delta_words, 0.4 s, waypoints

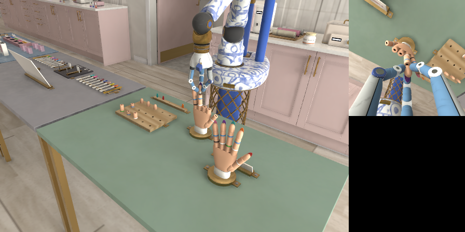R 114 410 971, 4 100 -1, -76 4 65, 11, tips 0 -12 145, 14 8 146, -12 7 146. Base. Camera 622, 1 49 87, 100 -2 0

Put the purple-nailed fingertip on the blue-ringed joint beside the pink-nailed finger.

R down 6 tipaway 0 close 11t500511494i479491488m520492488 B500500500
